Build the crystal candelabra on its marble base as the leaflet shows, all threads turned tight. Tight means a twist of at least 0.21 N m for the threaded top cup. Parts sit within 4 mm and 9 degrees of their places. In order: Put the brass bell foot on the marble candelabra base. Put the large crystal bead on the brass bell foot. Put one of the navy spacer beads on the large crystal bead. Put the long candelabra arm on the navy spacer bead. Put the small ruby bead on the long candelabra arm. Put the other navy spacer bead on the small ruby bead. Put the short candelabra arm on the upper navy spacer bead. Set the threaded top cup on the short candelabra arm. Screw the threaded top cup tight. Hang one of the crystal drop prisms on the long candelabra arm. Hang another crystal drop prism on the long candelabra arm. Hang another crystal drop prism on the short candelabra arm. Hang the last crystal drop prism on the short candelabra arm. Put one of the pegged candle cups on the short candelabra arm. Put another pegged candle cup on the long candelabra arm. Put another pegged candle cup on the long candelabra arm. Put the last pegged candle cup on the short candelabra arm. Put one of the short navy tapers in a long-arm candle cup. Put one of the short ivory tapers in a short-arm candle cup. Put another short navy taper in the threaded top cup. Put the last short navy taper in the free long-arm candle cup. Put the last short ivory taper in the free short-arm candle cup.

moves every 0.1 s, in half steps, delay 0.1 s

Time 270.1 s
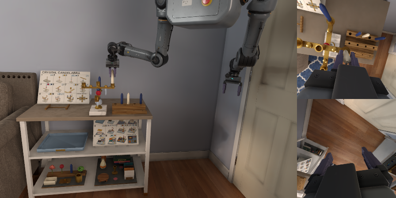C514 R660568603500600500577500436094e635499517 L440549623494594533598500518023e524509577

L500508500
L500504500
hold
hold
L500500500
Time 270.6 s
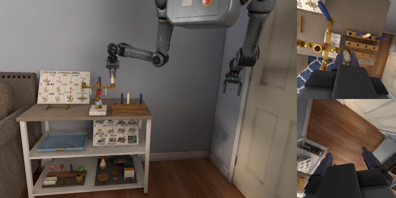C514 R660568603500600500577500436094e635499517 L440550623494594533598500518023e525508578

hold
hold
hold
L500500500500500500515
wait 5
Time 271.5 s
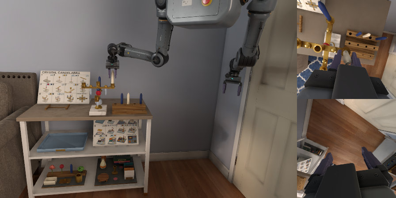C514 R660568603500600500577500436094e635499517 L440550623494594533598500518038e525508577

L501498498
L500494497
L501484493
L502468488
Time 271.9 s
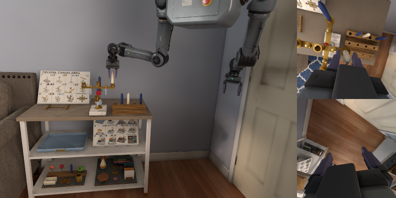C514 R660568603500600500577500436094e635499517 L440549622494594533598500518038e524509576

L505452484
L511440486
L523440493500500500500
L540454512
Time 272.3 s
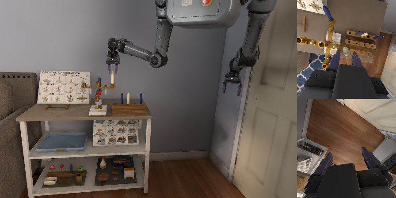C514 R660568603500600500577500436094e635499517 L442538619494594533598500518038e521511566

L555480527
L567510541
L572538548
L572560551
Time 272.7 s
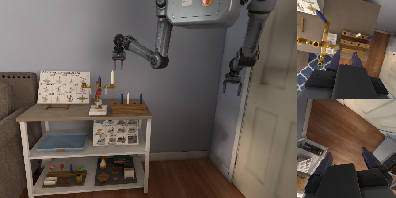C514 R660568603500600500577500436094e635499517 L453534625494594533598500518038e524511562

L572574551
L569578551
L569578548
L569578548e584472553
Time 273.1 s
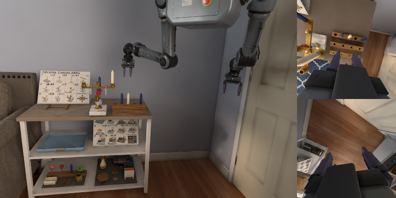C514 R660568603500600500577500436094e635499517 L470552637494594533598500518038e544509568

L567578547e580466554
L569578548
L564576545
L557568538
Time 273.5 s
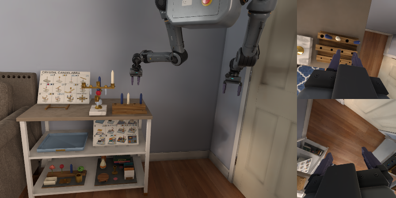C514 R660568603500600500577500436094e635499517 L486570648494594533598500518038e558502579

L546552532502500501500
L531534522
L517520511
L506510505
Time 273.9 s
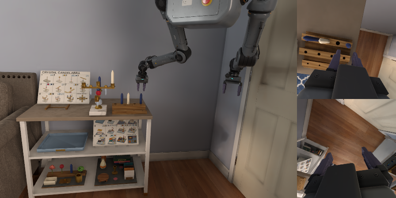C514 R660568603500600500577500436094e635499517 L494580654494594534598500518038e561500581

L503504503
hold
hold
hold
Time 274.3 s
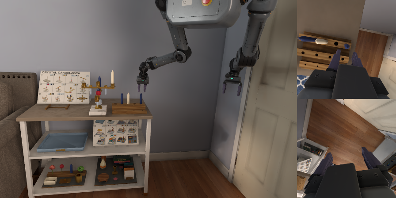C514 R660568603500600500577500436094e635499517 L495581655494594534598500518038e561500581

L500510503
L499520507
L498534512
L496546517e480500525
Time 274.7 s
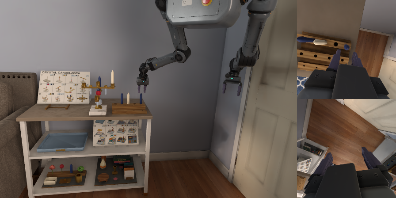C514 R660568603500600500577500436094e635499517 L495585656494594533598500518038e560500583

L496552520e474500528
L498552519e470502524
L497546513e472502519
L498534512
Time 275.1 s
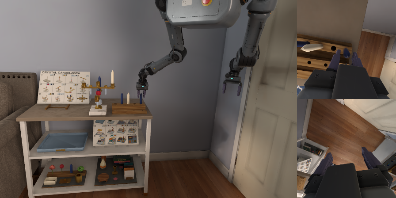C514 R660568603500600500577500436094e635499517 L494596660494594533598500518038e554500588

L498520509
L499512504
hold
hold
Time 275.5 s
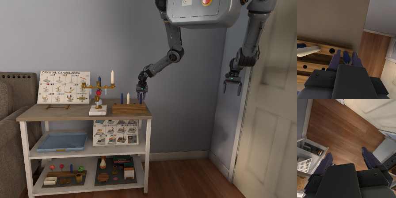C514 R660568603500600500577500436094e635499517 L494600662494594534598500518038e551500590

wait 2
L500500500498502499474
hold
L500500500500500500500
hold
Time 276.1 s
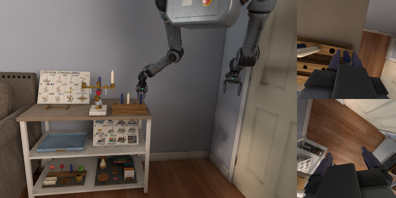C514 R660568603500600500577500436094e635499517 L494599662494594533599500517026e551500590

hold
hold
L500498500
L500492500
L500480500
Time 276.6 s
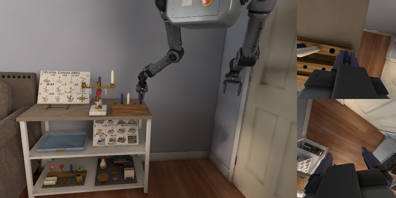C514 R660568603500600500577500436094e635499517 L494599661494594533599500517023e551500590

L497470500
L487456500503498500500
L476440498504496498500
L460428496504496498500
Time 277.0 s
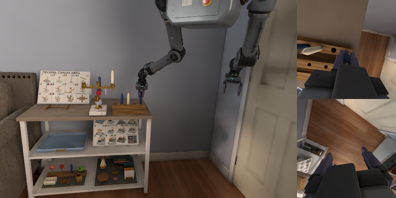C514 R660568603500600500577500436094e635499517 L492591661494594534598499518023e554500588

L444418496505494497500e495500506
L431414493507492495500e484500513
L422414491508492496500e471504510
L416424483507494498500e460506511
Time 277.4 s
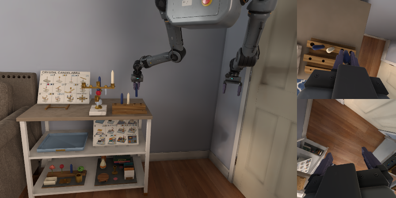C514 R660568603500600500577500436094e635499517 L479573660495592539597496523023e551500589

L408434477507492495500
L403444473507492495500
L400452465505492497500
L397456455504492498500
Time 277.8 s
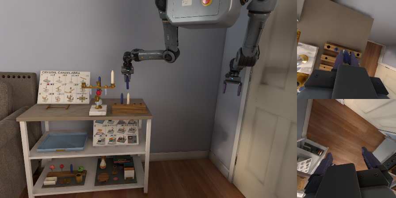C514 R660568603500600500577500436094e635499517 L462560656495590542596492527023e542501592

L400456449501494498500
L403454445497494500500
L408454438496494502500
L412456431493494502500
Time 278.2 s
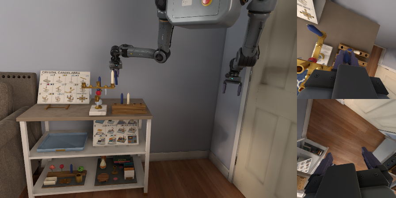C514 R660568603500600500577500436094e635499517 L437549643493590543594491533023e523503591

L417456425492492504500
L425460424489492504500
L439468430489492504500
L453478444492494504500
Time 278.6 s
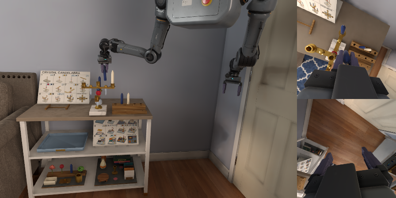C514 R660568603500600500577500436094e635499517 L419539627489593536592496538023e509504583

L471488463493496502500
L485496480496498502500
L492498491497498503500
L495500496
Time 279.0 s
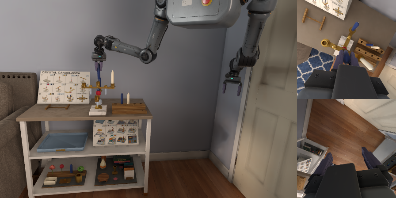C514 R660568603500600500577500436094e635499517 L414537619486594532591500541023e505504580

L498500499
hold
hold
hold
L501504498498500499500
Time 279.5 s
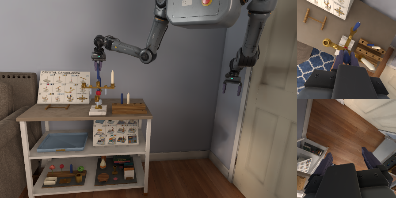C514 R660568603500600500577500436094e635499517 L413537619486594531591500541023e505504580

L501508498
L501514498497500500500
L501518498
L501520498
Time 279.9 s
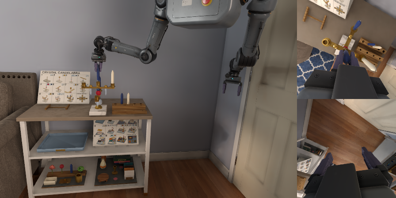C514 R660568603500600500577500436094e635499517 L413540619486595529591501541023e505505580

L501522498
L501522498498500499500
L500520500
L502520501
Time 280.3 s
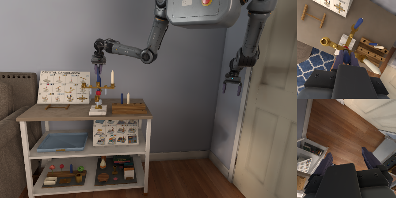C514 R660568603500600500577500436094e635499517 L413544618486595529591501542023e506505581

L502518501
L500514500
L500508500
hold
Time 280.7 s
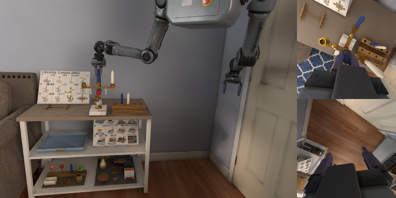C514 R660568603500600500577500436094e635499517 L413547619486595529591501541023e507504582

hold
L501504498500500500516
hold
hold
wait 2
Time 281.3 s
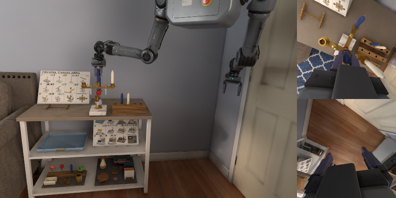C514 R660568603500600500577500436094e635499517 L413547618486595529591501541033e507504582

hold
L500498500
L501492498
L503486497
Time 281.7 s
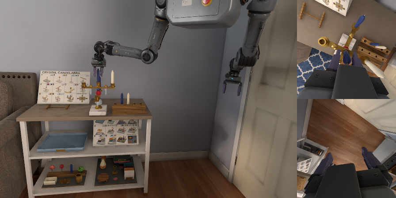C514 R660568603500600500577500436094e635499517 L414547618486595529591501541039e507505581

L505472491
L506456487
L513444487500502500500
L521438494e491506470
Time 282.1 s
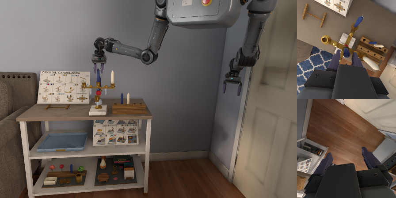C514 R660568603500600500577500436094e635499517 L415540616486595529591501541039e507505579

L535446511500506500500e497508472
L548460529501510498500e508508481
L565486547501512498500
L573510559501512498500
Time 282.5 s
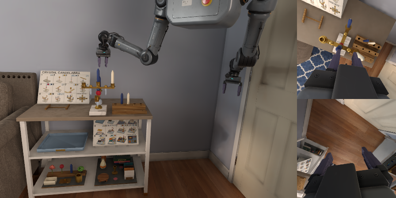C514 R660568603500600500577500436094e635499517 L426529622488595530594501535039e509508573

L575536563501514498500
L570554562503514500500
L566568559503512500500
L560576554502510501500
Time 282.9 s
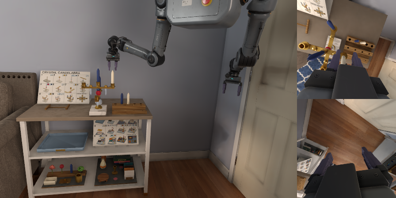C514 R660568603500600500577500436094e635499517 L440538634491594532596500527039e518509574

L553584546502510501500
L545592539500508500500
L536598532500506500500
L527600524502506501500
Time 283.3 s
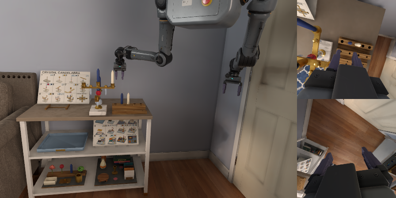C514 R660568603500600500577500436094e635499517 L452561644493594533598500520039e533507582

L520594516e522482539
L514580511500502500500
L509554508
L505532504
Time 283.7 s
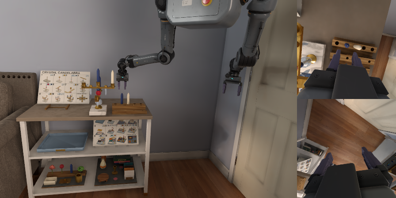C514 R660568603500600500577500436094e635499517 L455578647494594534599500517039e535504589

L502516501
L500506500
L498502499
hold
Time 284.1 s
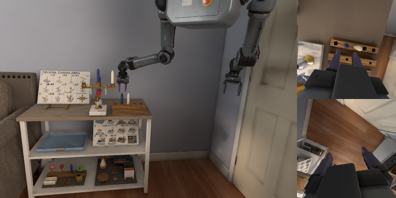C514 R660568603500600500577500436094e635499517 L456580648494594534598500517039e535504589

hold
L497508503
L497520507
L494536513
L495548519
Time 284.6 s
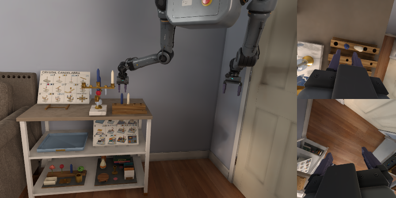C514 R660568603500600500577500436094e635499517 L455584649494594533598500517039e533503591

L495552519502500501500
L496552517
L497546516
L499534514
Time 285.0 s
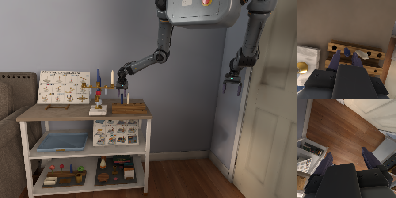C514 R660568603500600500577500436094e635499517 L454595653494594534599500517039e525502593

L500520510
L499512504
hold
hold
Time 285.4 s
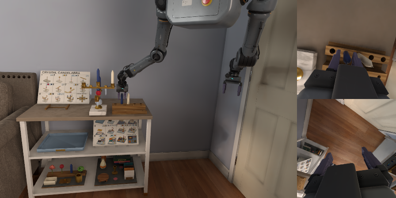C514 R660568603500600500577500436094e635499517 L454600655494594534599500517039e522502594

hold
hold
L500500500500500500474
hold
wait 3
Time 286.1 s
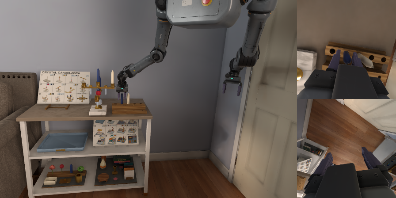C514 R660568603500600500577500436094e635499517 L454599655494594534598500517032e522502594

hold
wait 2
L500498500
L500492500
L501484498
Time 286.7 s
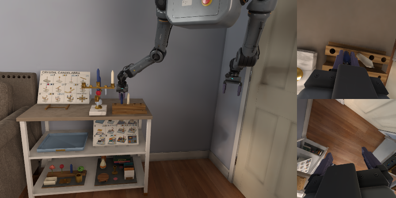C514 R660568603500600500577500436094e635499517 L454599655494594534598500517023e522502594

L503474497e519498505
L504466488498496499500e533500501
L511460473497490497500
L519458451497484497500
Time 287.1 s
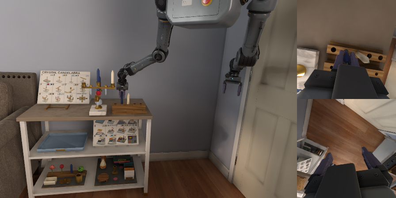C514 R660568603500600500577500436094e635499517 L454594653493594534598500519023e527502594

L527458429497476497500
L529462413495470496500
L527464403495464496500
L519462397494460498500e563498466
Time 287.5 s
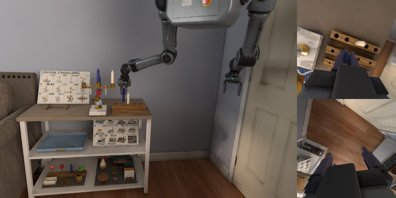C514 R660568603500600500577500436094e635499517 L460583636489595529592499538023e546504585

L513462395494458498500
L499462396496456499500
L481460397496452499500
L462458404497452500500
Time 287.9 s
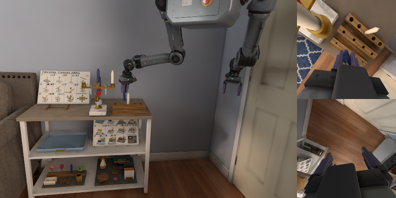C514 R660568603500600500577500436094e635499517 L462575613482596522575499566023e554504579

L441458414499452502500e469514488
L427458425500454503500e447518493
L414460435499456504500e426522489
L406464444499458504500e412518491
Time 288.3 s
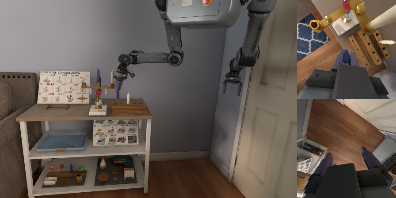C514 R660568603500600500577500436094e635499517 L448565595474596514547500588023e544507576

L400466455502460504500
L404470463502464504500
L414474469502470504500
L436482477502478504500
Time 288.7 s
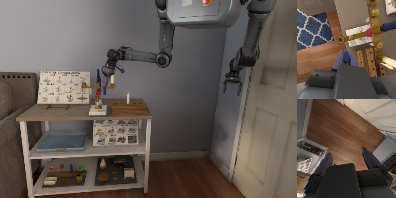C514 R660568603500600500577500436094e635499517 L427558586468595506520500598023e524509577

L459490487500486503500
L478496492500492503500
L488498496
L496500499
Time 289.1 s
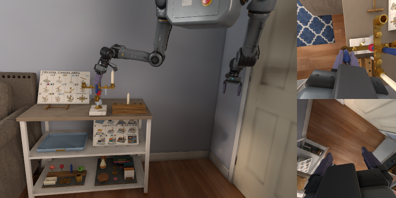C514 R660568603500600500577500436094e635499517 L419556583466594504510500600023e519508578

L497500500500500500500
hold
hold
hold
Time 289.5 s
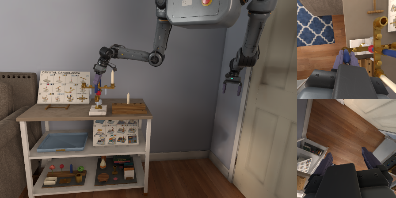C514 R660568603500600500577500436094e635499517 L418556583466594504510500600023e519508578

L503504500498500499500
L503508500498500496500
L503514500497500495500
L503518500497500495500
L503522500497500495500
